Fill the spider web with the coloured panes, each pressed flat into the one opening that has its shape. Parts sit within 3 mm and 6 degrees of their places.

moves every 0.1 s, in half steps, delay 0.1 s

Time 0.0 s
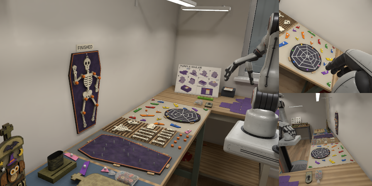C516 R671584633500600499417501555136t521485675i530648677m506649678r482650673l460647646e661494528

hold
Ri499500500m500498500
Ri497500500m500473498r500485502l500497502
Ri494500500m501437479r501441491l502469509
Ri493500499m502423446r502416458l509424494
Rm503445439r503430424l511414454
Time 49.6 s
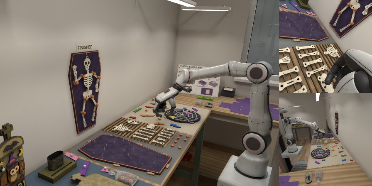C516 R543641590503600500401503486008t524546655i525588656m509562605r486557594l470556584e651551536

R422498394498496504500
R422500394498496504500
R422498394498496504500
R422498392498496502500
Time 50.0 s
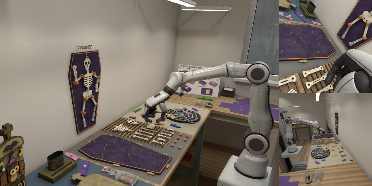C516 R527641567502600500401502483008t524546655i525588656m509562605r486557594l470555584e648551534

R420500393498496502500
R420500393
R420498393498496504500
R420498393
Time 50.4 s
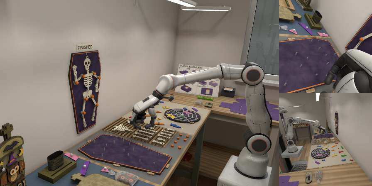C516 R510641543503600500402503481008t524546655i525588656m509562605r486557594l470555584e640553533

R420500395498496504500
R420500393498496502500
R422498394498496502500
R422500394498496504500
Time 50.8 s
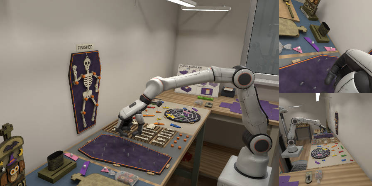C516 R493641519503600500403503477008t524546655i525588656m509562605r486557594l470555584e627557529

R420502395
R423512396498498504500
R427528402498496504500
R438544417
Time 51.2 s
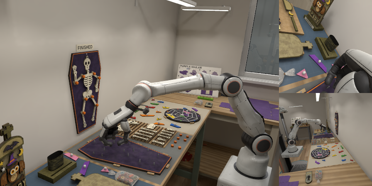C516 R476643496502600500403502475008t524546655i525588656m509562605r486557594l470555584e611565522

R457552444498498502500
R475546470
R489534491
R498518500
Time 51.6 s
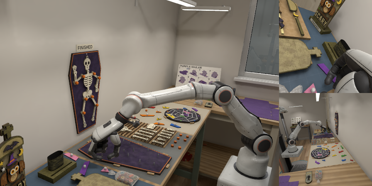C516 R468653484502600500404502473008t524546655i525588656m509562605r486557594l470555584e600575517

R500506504
hold
hold
hold
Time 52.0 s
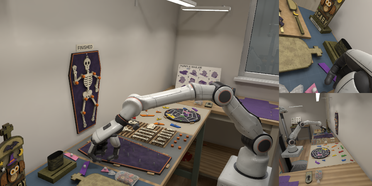C516 R468655484501600500404501474008t524546655i525588656m509562605r486557594l470555584e599575517

hold
R504498502
R504498504
hold
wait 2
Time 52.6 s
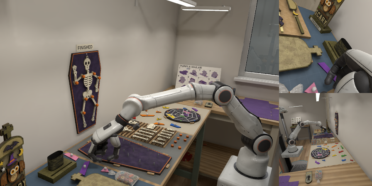C516 R468655485501600500404501474008t524546655i525588656m509562605r486557594l470555584e600575517

R505506493
R507514487
R510518479502498502500
R510518479t500502500i500498501
R509518485t500502499i500499500
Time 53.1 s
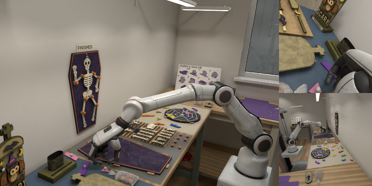C516 R469658482501600500404501473008t524546655i525588656m509562605r486557594l470555584e600575516

R503518494t500504499i500497499m500500496r500500496l500501497
R504512498t500499500i500499500m499500500r499500500l500500501
R504508500t500501500i500498500m499500500r499500500l500500501
Ri500499501m500500503r500500502
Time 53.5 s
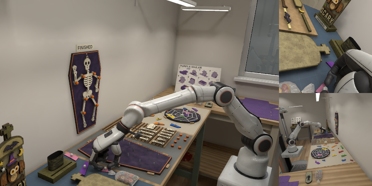C516 R470662480501600501404501473004t524549654i525586656m509562603r486557592l470556583e600575515

Ri500499500m500500501
Rt500503499i500496499m500500497r500501497l500500497
Rt500503499m500499495r500500496l501500496
Rt500504499i500496498m500500495r500500496l501501496
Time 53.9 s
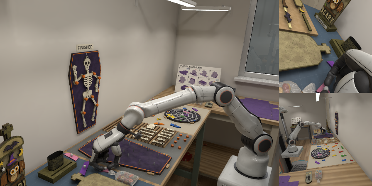C516 R470662480500600500404501473001t524550654i525583656m509561603r486557592l469556583e600575515

Rt500500501i500499501m500501504r500500503l500500503
Rt500498501i500501501m500501505
Rt500501500i500498500m500501502r500500501l500500501
Rm500500496r500500496l501501497
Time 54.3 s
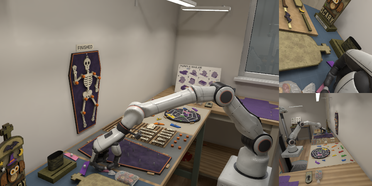C516 R470662480500600500404501473001t524550654i526583657m509562605r486557593l469556584e600575515

hold
Rm500500496r500501496l501501496
Rm500500497r500501497l500500497
Rm500500497
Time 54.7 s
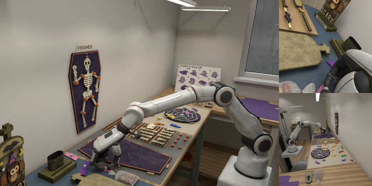C516 R470662480500600501404501473000t524551654i526581656m509562599r486558588l470557579e600575515

Ri500498499r500501498
R502490500t500502499
R502480500m500501499
R502464500l501501499
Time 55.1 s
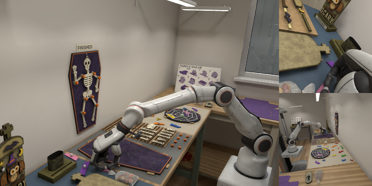C516 R470661480500600500404501473000t524551654i526581656m509562597r486558586l469557578e600575515

R502446502m500500499r499500499
R507436505500504500500m500500499
R513434513500510500500r500501499l500500499
R528444526500524500500t501503499m500500499r500501499
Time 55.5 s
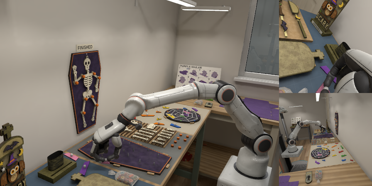C516 R471650481500600500403500475000t524551654i526581656m509562596r486559585l470558577e602573515

R544460544500542500500i501497499m500500498r500501498l500500498
R557480557500554500500m500501497r500501497l500501498
R562490565502562500500t501504499i501496499m500501496r500501497l500501497
R566496566502566498500t500504499r499501497
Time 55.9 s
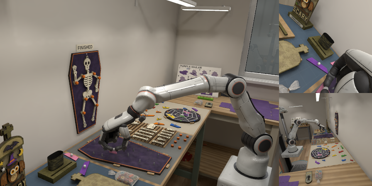C516 R480643491499600499400499508000t525552654i526580656m509563593r486560583l469558575e612565517

R568500568502568498500m500500497l501501498
R569500572504568498500t500504498i500496498r500501498
R569500572504568498500
R568500570504568498500
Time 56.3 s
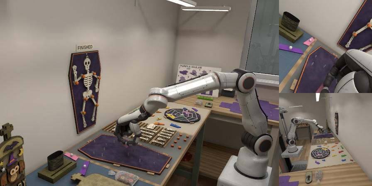C516 R494643506499600499416499555000t524552654i526580656m509563590r486561580l469559573e623559518

R569500572504568496500
R569498572502568496500
R569500572502568496500
R571502572504568496500
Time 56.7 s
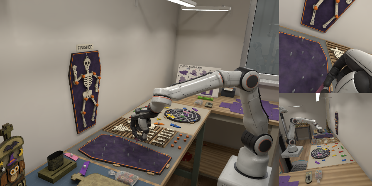C516 R508642522498600499454500589000t524552654i526580656m509563590r486561580l469559573e627557519

R571502572502568496500
R568500570502568496500
R569500572502568496500
R569502572502570496500
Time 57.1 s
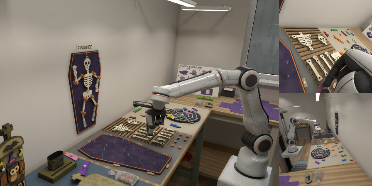C516 R522642538498600500503500600000t524552654i526580656m509563590r486561580l469559573e628556522

R569502572500568496500
R568502570500568496500
R568500570500568496500
R569500572500570496500
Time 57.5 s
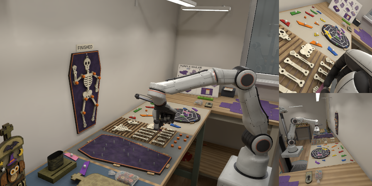C516 R536642554498600501552501586000t524552654i526580656m509563590r486561580l469559573e627557526

R571502572500570496500
R571502572500568496500
R569502572500568496500
R571500574500570496500
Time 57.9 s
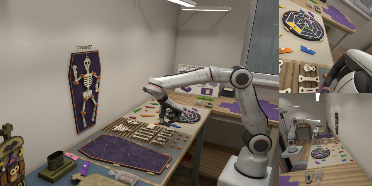C516 R551642569499600501587501549000t524552654i526580656m509563590r486561580l469559573e626557532

R571502572500570496500
R568502570500568498500
R571502572500568498500
R568500570498566498500
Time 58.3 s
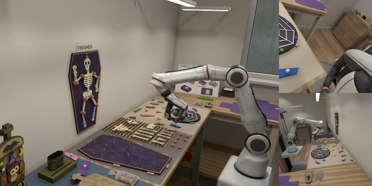C516 R565642585500600501600500499000t524552654i526580656m509563590r486561580l469559573e626558540

R564498567500562498500
R553500556500552498500
R537500535500536500500
R522500518500520500500
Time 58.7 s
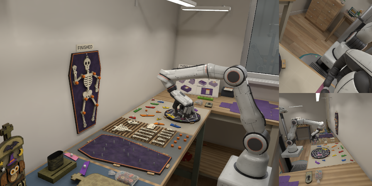C516 R577642598501600500591500458000t524552654i526580656m509563590r486561580l469559573e628559549

R511498507
hold
hold
hold
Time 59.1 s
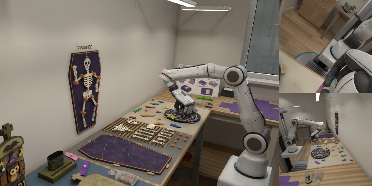C516 R579642600501600500588500453000t524552654i526580656m509563590r486561580l469559573e629559551

hold
hold
R502500498
hold
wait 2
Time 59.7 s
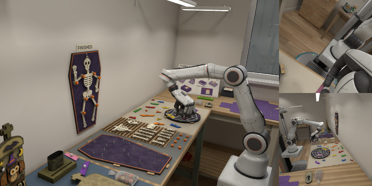C516 R579643600501600500588500453000t524552654i526580656m509563590r486561580l469559573e629559551

B501498500
B504490500
B508479500
B513468500
B517458500
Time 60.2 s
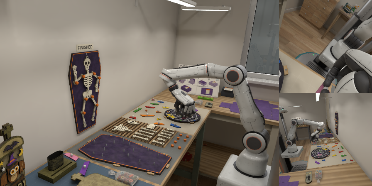C516 R580642604501600501588500453000t524552654i526580656m509563590r486561580l469559573e630559555

B520450500
B522444500
B523442500
R500498498 B524440500
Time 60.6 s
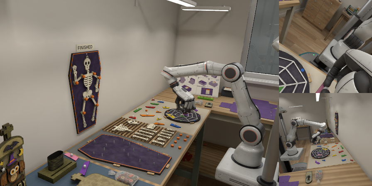C516 R584643626501600501588500453000t524552654i526580656m509563590r486561580l469559573e634559577

B522442500
B521446500
B519452500
B516461500
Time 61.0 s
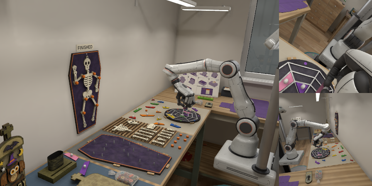C516 R590643653501600500588499453000t524552654i526580656m509563590r486561580l469559573e640559604

B511471500
B507483500
R502498496502500500500
hold
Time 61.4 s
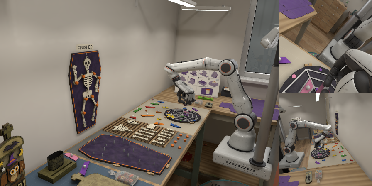C516 R593643667501600500588499453000t524552654i526580656m509563590r486561580l469559573e643559618

hold
hold
hold
R502504500
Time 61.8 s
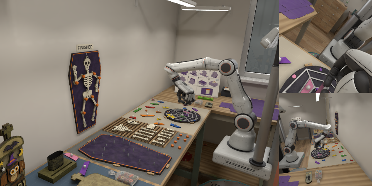C516 R593643666501600501588500453000t524552654i526580656m509563590r486561580l469559573e643559617

R502510498
R504522498
R504530498
R504536498
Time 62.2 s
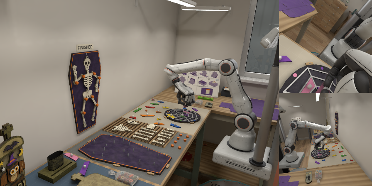C516 R593646666501600501588500453000t524552654i526580656m509563590r486561580l469559573e642559618

R504534498
R504524498
R502514498
R502506500
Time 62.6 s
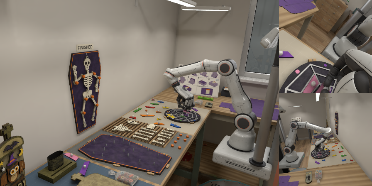C516 R593653666501600501588500453000t524552654i526580656m509563590r486561580l469559573e642560618

hold
hold
R502506498
R502514498498500500500
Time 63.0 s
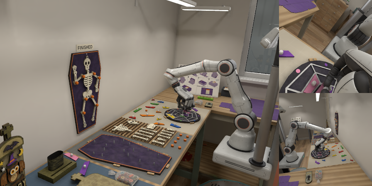C516 R593654666501600501588500453000t524552654i526580656m509563590r486561580l469559573e641560618

R502518498t502505498m500501499
R502516500
R502514500
R502510500
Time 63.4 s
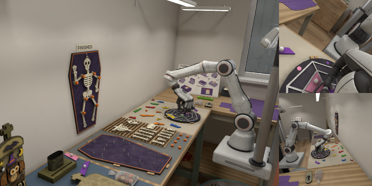C516 R593658666501600500588499453000t525552654i526580656m509564589r486561580l469559573e640561619

R502512500
R502512498
R502508498
hold
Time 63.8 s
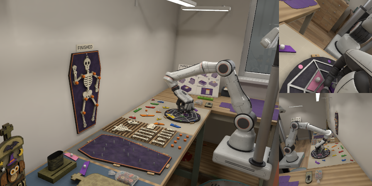C516 R593660666501600500588499453000t525552654i526580656m509564589r486561580l469559573e640561620

hold
R502500500t500502500i500498500
R502498500t500500501i500499500
R502498500t500499500i500501500
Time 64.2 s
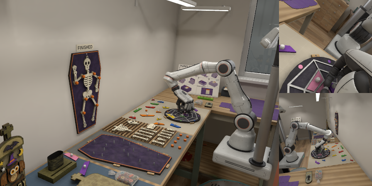C516 R593660666501600500588499453000t525552654i526580656m509564589r486561580l469559573e640561620

Rt500498499i500502499
Rt500498499i500502499
R502498498t500497500i499503500
Rt500496500i499504500
Rt500498500
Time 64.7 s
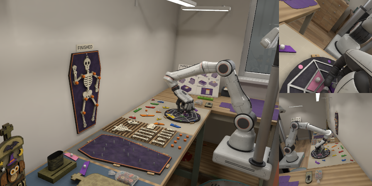C516 R593660666501600500588499453003t525549654i526583656m509564589r486561580l469559573e640561620

Ri500502500
R502496500
R502488500
R502476500t500499500i500501500m500499505r500499502l500498503
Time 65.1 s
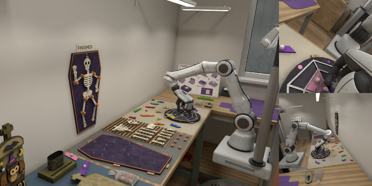C516 R593659665501600500588499453007t525547654i525586656m509564589r486561580l469559573e640561619

R500464502t500499501i500501501m500497510r500495505l501496504
R495462508500494500500m500497511r500497508l501497507
R482466520500484500500m499499510r500499505l501499504
R465478537500470500500t499500500m499501507r500500503l500500503
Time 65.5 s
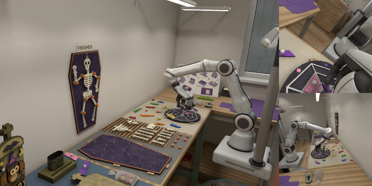C516 R592652667501600500590499456006t525546655i525587657m509561599r486557586l470556578e641560619

R445490557502456500500m500500503r500500503l500500502
R430500572502446500500m500500502l500500502
R423504579502440500500r500500503l501500502
R425508579502440500500r500500503l501500502
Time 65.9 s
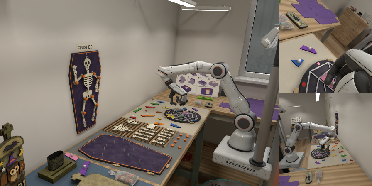C516 R579650680501600499599499488007t524546654i525587657m509561604r486557590l469556581e632566622

R430514574502442502500m500501501r500500503l501500503
R441518561502450502500
R459514542504466504500r500500502l500500502
R476508524504482504500
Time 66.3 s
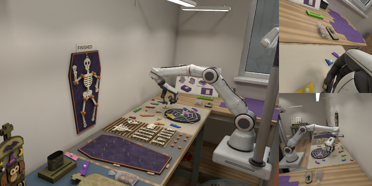C516 R565654694502600499596498527007t524546654i525587657m509562605r486557593l470555584e621575627

hold
R498500502502498502500
R502498500502498502500
R502498500
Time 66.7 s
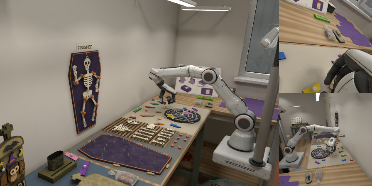C516 R563654696501600500595499532007t524546654i525587657m509562605r486557594l470555585e620577627

hold
R500502504
R499510508
R497518514
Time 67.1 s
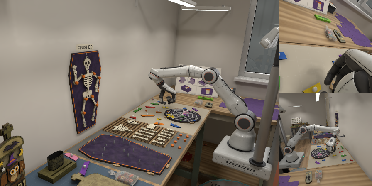C516 R563655696501600500595499532007t524546654i525587657m509562605r486557594l470555585e620576627

R494520519
R496520518t501501500i500499500r500500499
R499520510t501503499i500497499m500500497r500500497l501500498
R500516502t501500500i499500500m500500501r499500500l501500500
